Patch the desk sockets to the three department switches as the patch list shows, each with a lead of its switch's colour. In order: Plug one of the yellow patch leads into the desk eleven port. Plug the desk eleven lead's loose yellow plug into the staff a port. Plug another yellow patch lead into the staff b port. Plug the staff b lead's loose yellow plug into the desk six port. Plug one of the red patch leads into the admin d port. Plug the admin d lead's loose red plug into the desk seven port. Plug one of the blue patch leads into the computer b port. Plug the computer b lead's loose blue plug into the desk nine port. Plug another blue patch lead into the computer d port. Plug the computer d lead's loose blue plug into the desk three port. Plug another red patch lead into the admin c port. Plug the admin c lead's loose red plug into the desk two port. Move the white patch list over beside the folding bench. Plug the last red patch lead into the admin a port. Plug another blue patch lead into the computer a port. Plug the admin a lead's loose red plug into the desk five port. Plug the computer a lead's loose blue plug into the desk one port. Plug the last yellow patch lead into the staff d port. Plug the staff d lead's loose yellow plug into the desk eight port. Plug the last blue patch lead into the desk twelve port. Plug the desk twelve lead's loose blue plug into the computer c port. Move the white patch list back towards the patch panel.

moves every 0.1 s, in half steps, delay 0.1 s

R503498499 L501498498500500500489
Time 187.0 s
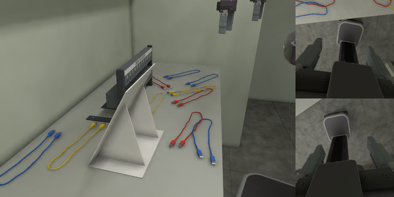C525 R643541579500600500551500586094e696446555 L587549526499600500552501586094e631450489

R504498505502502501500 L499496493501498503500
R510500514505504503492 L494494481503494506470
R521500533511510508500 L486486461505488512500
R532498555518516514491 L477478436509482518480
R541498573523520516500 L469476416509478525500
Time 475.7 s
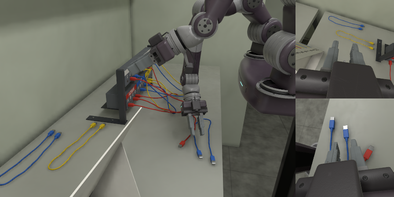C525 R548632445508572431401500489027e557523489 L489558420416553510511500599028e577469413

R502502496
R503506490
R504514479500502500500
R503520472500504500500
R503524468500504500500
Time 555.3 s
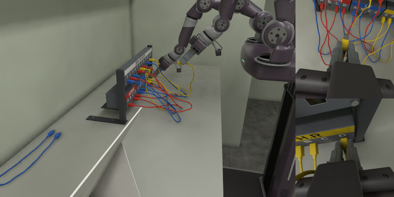C525 R508626604435574515524501597014e575521590 L539581519436575516524500597014e598473498

R477502506
R477500506
hold
R475498505
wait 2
R482498504
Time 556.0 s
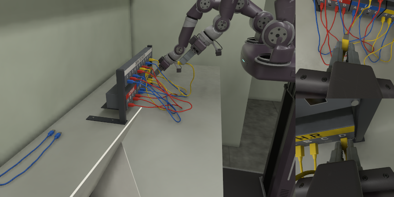C525 R508626604435574515524501597014e575521590 L539581519436575516524500597014e598473498

R487498502
R495498502
R500498500501500503510
R501498498
hold
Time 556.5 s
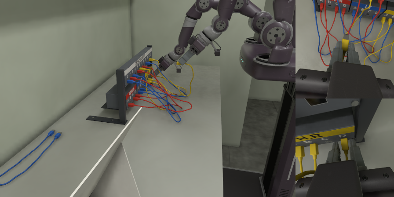C525 R507626604434573516524500597024e575521590 L538582520436575516524500597014e598473498

hold
R503496499
R504492500
R505484498
R511468497
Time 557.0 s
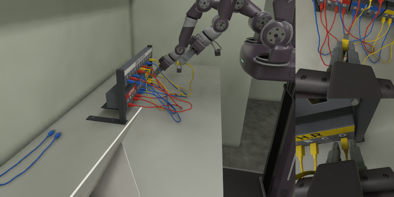C525 R508625604434573516524500597024e576520590 L538582520436575516524500597014e599473498

R519452494499500497503
R539438491499500493500
R554430487498500487504
R559430486498500487500
R555438486498500487500
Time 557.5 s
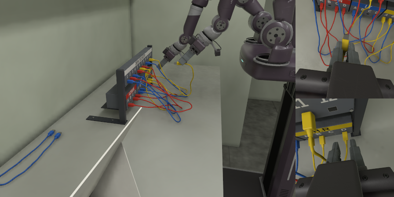C525 R517610602438577515523500597024e582506588 L539582519436575516524500597014e599473498

R540456489498500490500
R526472493499500493500
R513486498
hold
hold
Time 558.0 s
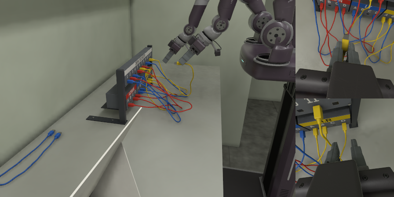C525 R525601600443581514523499597028e590494586 L538582520436575516524500597014e599473498

R510494507500504500500
R520488517502506501500
R537478533503510504500
R551470549503516506500 L502498501
R563464560505520507500 L499498511
